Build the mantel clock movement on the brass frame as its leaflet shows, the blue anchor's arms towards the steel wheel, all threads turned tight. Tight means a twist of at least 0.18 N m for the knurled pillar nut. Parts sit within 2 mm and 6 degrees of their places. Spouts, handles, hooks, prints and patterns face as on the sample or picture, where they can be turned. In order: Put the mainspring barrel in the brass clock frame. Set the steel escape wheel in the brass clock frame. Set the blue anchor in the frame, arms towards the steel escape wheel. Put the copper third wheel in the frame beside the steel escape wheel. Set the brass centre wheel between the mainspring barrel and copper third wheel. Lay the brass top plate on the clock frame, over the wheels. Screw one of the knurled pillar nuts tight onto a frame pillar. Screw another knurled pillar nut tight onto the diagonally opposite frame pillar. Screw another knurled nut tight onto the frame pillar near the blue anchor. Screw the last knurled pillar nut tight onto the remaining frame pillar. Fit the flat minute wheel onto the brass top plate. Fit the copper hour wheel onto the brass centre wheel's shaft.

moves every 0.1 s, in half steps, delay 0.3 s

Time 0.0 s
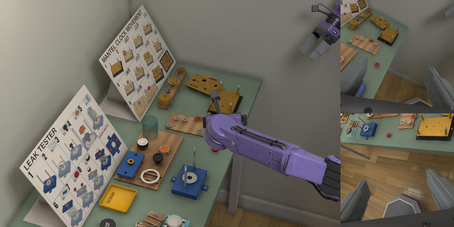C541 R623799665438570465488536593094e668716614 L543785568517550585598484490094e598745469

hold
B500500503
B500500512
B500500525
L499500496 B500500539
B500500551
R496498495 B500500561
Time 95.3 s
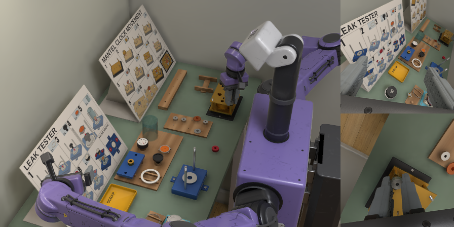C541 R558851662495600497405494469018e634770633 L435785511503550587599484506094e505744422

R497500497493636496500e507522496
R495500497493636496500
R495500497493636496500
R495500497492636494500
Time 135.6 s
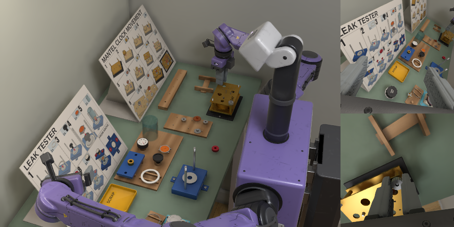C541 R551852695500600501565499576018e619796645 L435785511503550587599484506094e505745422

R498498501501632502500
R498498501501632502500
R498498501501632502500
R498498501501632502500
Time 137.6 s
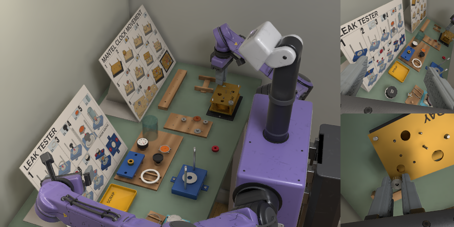C541 R551852696500600501445500417018e612816640 L434785511503550587599484506094e505745422

R499500496498592501500
R499500496500550500500
hold
hold
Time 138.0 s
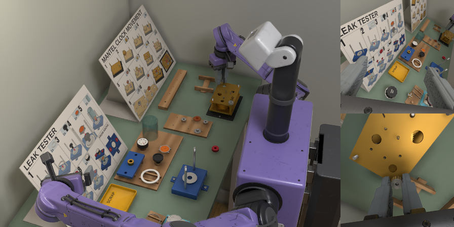C541 R551852696500600501406500467019e609820639 L435785511503550587599484506094e505745422

hold
R499500498498500501510
R499500498498500501509
hold
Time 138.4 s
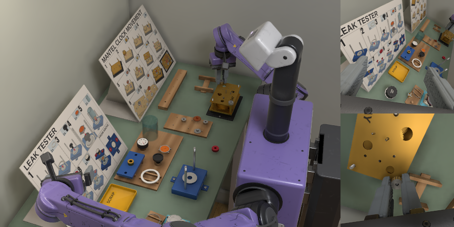C541 R551852696500600501402500480018e608822638 L435785511503550587599484506094e505745422

hold
R500498500500494500500
R500498500500456500500
R500498500500414500500
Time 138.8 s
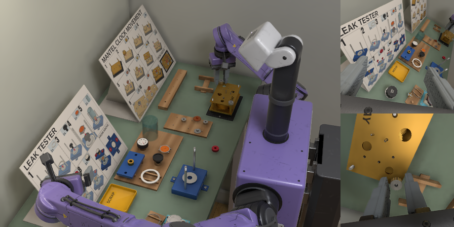C541 R551852695500600500402500480027e608822639 L434785511503550587599484506094e505745422

R500496500502380499500
R502496499500370500500
R500496500500366500500
R502498499500366500500
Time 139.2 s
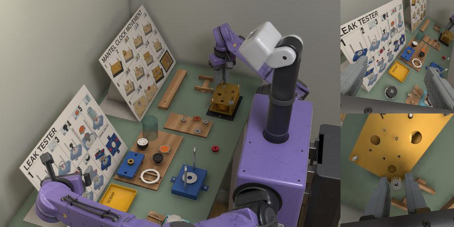C541 R551852695500600500412500452027e609820639 L434785511503550587599484506094e505745422

R500496500500366500500
R499496498500366500500
R500494500500366500500
R500496500500366500500
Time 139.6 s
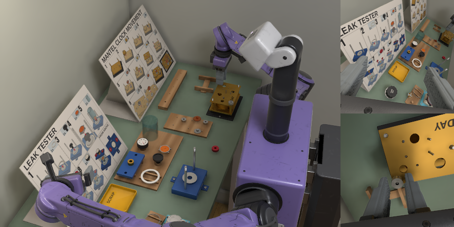C541 R551851695500600500472500404027e613814641 L435785511503550587599484506094e505745422

R500496500502366499500
R500498500500366500500
R500496500500366500500
R500496500500366500500
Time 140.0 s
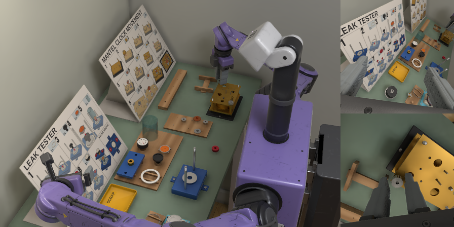C541 R551851695500600500548500412027e616807643 L435785511503550587599484506094e505745422

R500496500501366502500
R500496500500366500500
R502496499500366500500
R500496500500366500500
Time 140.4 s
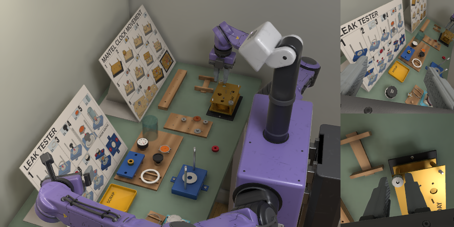C541 R551850695500600500596500473027e617801644 L435785511503550587599484506094e505745422

R500498500500366500500
R500496500500366500500
R500496500500366500500
R500494500500372500500
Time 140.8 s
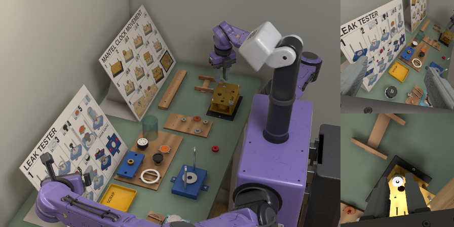C541 R551849695500600500587500549027e618797645 L435785511503550587599484506094e505745422

R500484500500408500500
R499474496500450500517
R487462485500476500500
R475460470500480500500
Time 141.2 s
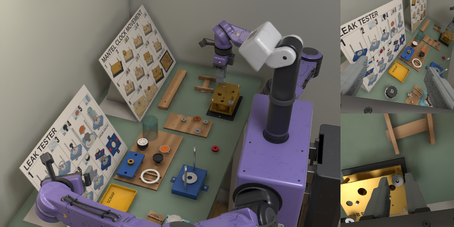C541 R551848695500600500523500597027e619792646 L435785511503550587599484506094e505745422

R454472451500472500500
R439490434500462500500
R428504425500456500500
R425510420498452501500
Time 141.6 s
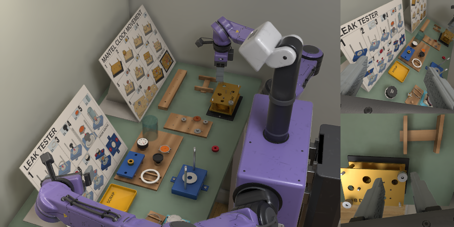C541 R549843692500600501510499600044e619791646 L435785511503550587599484506094e505745422

R425512420498452501500
R424512418498452501500
R424512418500452500500
R424512418500452500500
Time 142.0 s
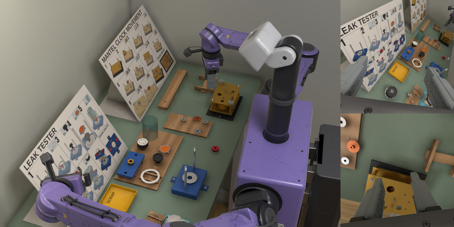C541 R537843680500600501484499599044e616790648 L434785511503550587599484506094e505745422

R425514420500452500500
R428520423498452501500
R439536434498460501500
R454552451498470501500
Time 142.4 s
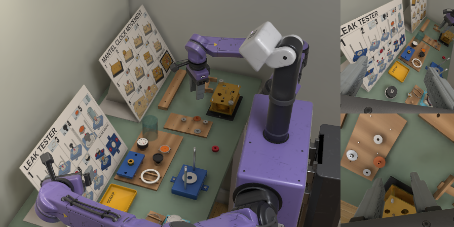C541 R524845666500600501457500590044e608788652 L435785511503550587599484506094e505745422

R475556472
R488548487501492502500
R497528497501498502500
R500514500
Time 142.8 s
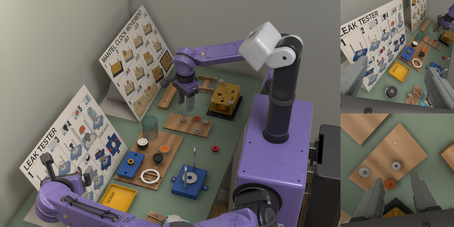C541 R514852655501600500438500578044e598785655 L434785511503550587599484506094e505745422

hold
hold
hold
R501510502500500500491
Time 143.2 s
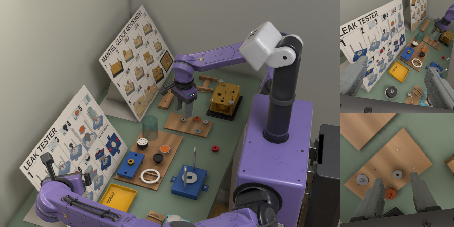C541 R513857654500600500436500577044e595784656 L435785511503550587599484506094e505745422

R502524501
R502538501
R501544502
R501540502
R500530500
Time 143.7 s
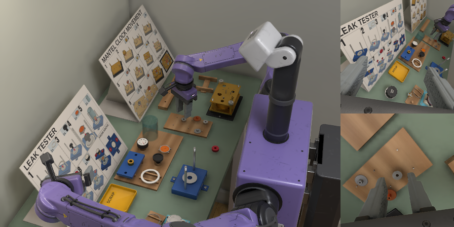C541 R513858654500600500436500577035e595785656 L435785511503550587599484506094e505745422

R500518500
hold
hold
R500500500500500500465
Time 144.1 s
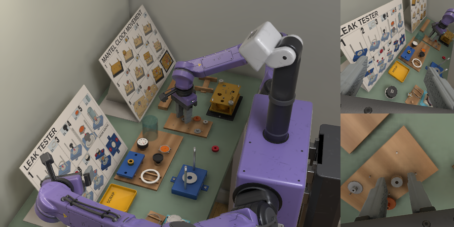C541 R513865654500600500436500577035e593785656 L434785511503550587599484506094e505745422

hold
hold
hold
R500498500
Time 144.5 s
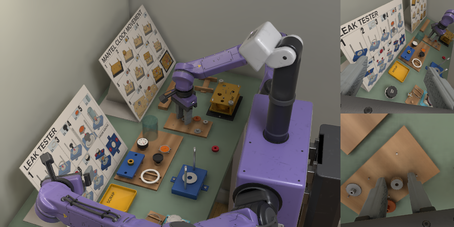C541 R513866654500600500436500577027e593785656 L435785511503550587599484506094e505745422

R500494500
R500486500
R502478499
R502472499
R500472500
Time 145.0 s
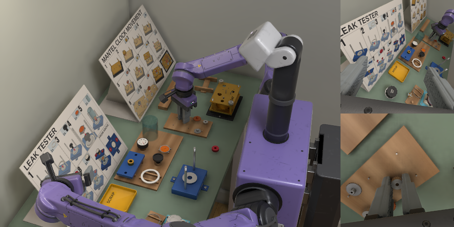C541 R513866655500600500436500577018e593784656 L434785511503550587599484506094e505745422

R499476498
hold
R500494500
R500498500
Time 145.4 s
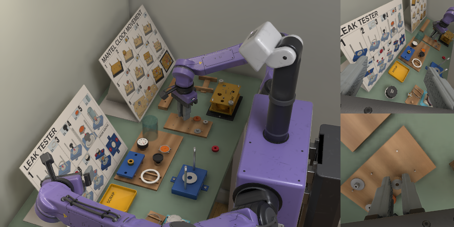C541 R513861654500600500436500577018e595785656 L435785511503550587599484506094e505745422

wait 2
R500488500
R502472501
R507442504500498500500
R515420510498494501500
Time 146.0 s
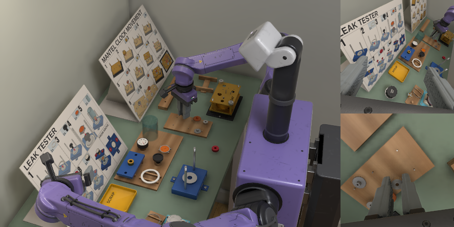C541 R513860654500600500436500577018e595785656 L435785511503550587599484506094e505745422

R535408521498482501500
R558416535500472500500
R578440548500462500500
R591466555499456498500
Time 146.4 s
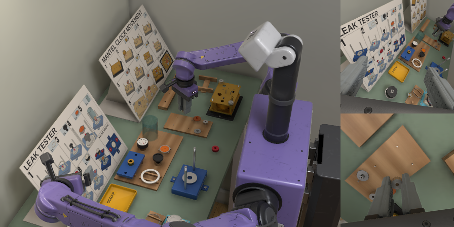C541 R514852655500600500435500576018e598785655 L434785511503550587599484506094e505745422

R598486559499452498500
R599496563501452498500
R601498562501452498500e571500458
R601500562499452498500e565494458
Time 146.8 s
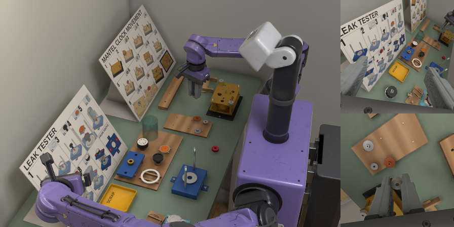C541 R525841662499600500422499562018e609788651 L435785511503550587599484506094e505745422

R601498560500450500500e555488461
R599500561500450500500
R599500561500452500500
R596500559500454500500
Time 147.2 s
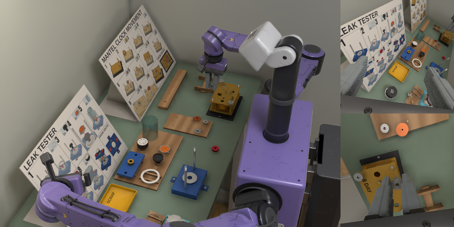C541 R542840673500600500407500538018e621789644 L434785511503550587599484506094e505744422

R586506552500460500500
R569514543502466499500
R543526527501478498500
R521530515
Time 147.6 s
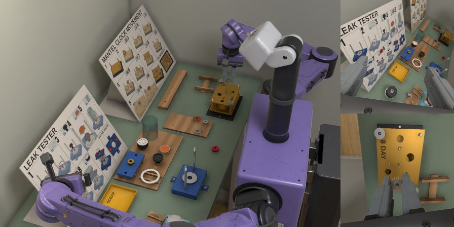C541 R559840683499600499401499510018e630787638 L435785511503550587599484506094e505744422

R507524504
R502512501500498500500
hold
hold
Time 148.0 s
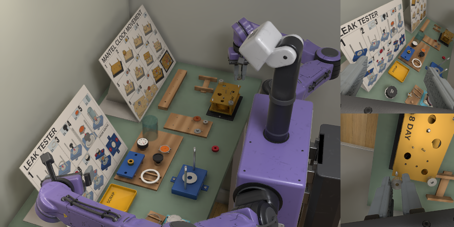C541 R568843689500600499400500495018e632786635 L435785511503550587599484506094e505744422

hold
R498508499
R498516499501502502500
R498524499
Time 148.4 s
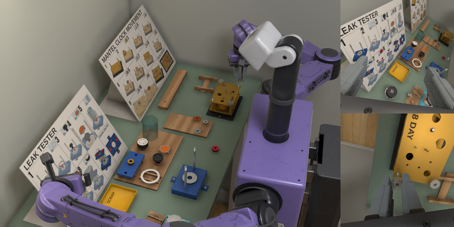C541 R568845689500600499400500494018e632787635 L435785511503550587599484506094e505744422

R500524500
R500522500
R500516500
R500514500
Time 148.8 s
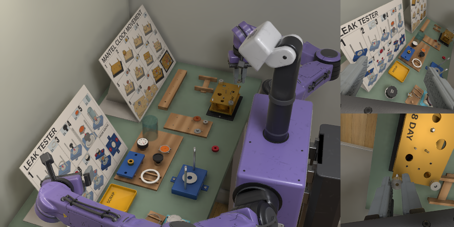C541 R568848689499600499400499495018e632788635 L434785511503550587599484506094e505744422

R500510500
hold
hold
hold
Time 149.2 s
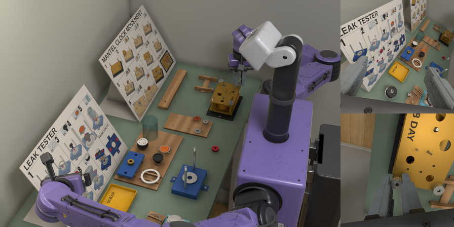C541 R568851689499600500400499494018e632789635 L435785511503550587599484506094e505744422

R500500500500544500500
R500500500500590500500
R500500500499626498500
R499498498500636500500
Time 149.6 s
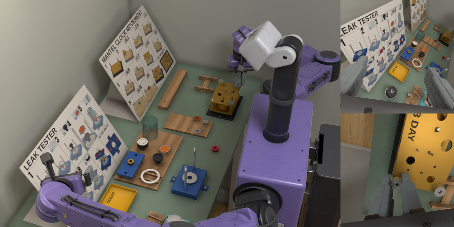C541 R568851689499600500400499495018e632789635 L435785511503550587599484506094e505744422

R499498498500640500500
R499498498498640501500
R499500498498640501500
R499500498498640501500e492542494
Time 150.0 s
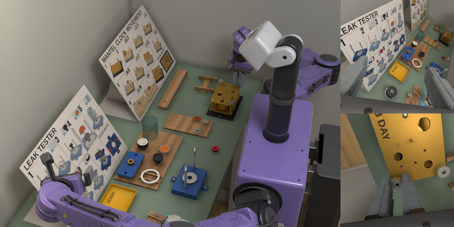C541 R568851689499600500415499552018e632793634 L435785511503550587599484506094e505744422

R499500498498640499500
R500500500498640499500
R500500500498638501500
R500500500498638501500e485548492
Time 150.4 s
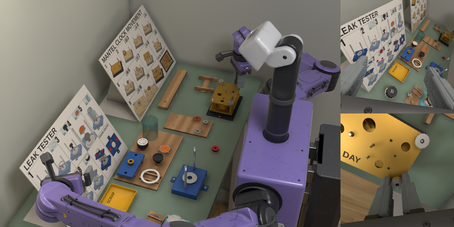C541 R568851689499600500480499598018e632799633 L435785511503550587599484506094e505744422

R498500501498640501500
R498500501498640501500
R498500501498640501500
R498500501498640501500
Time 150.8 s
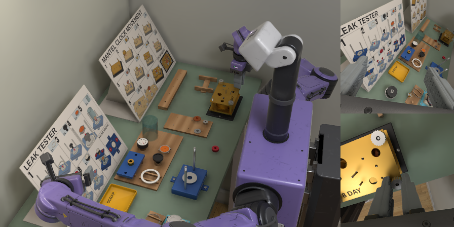C541 R568851689500600500558500582018e630806632 L434785511503550587599484506094e505744422

R500500500498640501500
R500500500500638500500
R500500500500638500500
R500500500500638500500e486526494
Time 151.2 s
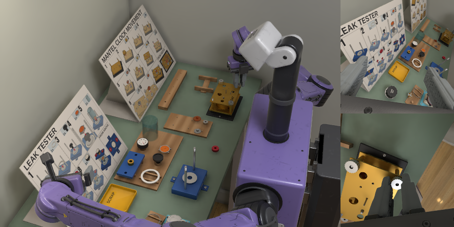C541 R568851689500600500599500513018e627813631 L435785511503550587599484506094e505744422

R500500500500640500500e493512496
R500500500500640500500e496506499
R500500500500640500500e498504499
R500500500498640501500e498504501
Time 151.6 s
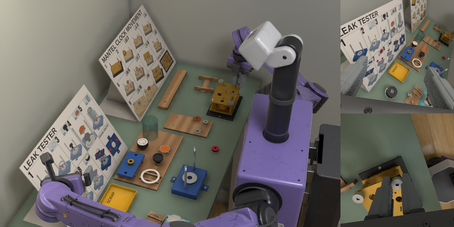C541 R568851689500600500577500437018e623819630 L434785511503550587599484506094e505744422

R500500500498638501500e500500500
R500500500498638499500e500500500
R500500500498638499500e500498500
R500500500498632499500e500500500
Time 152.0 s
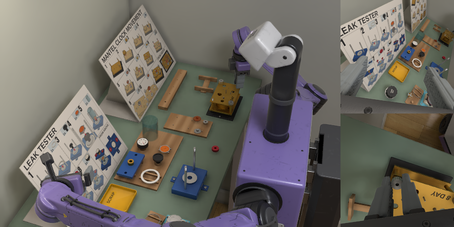C541 R568851689499600500496500400018e623820629 L435785511503550587599484506094e505745422

R499500498496594501500
R499500498498550501500
hold
R499500498498504501500
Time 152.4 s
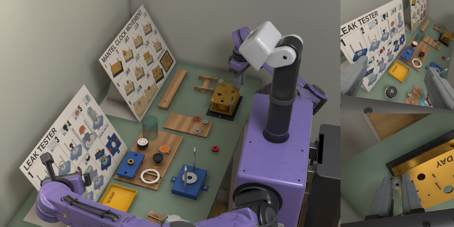C541 R568851689500600500426500432018e623820629 L435785511503550587599484506094e505744422

hold
hold
R499500498498500501510
R499500498498500501508
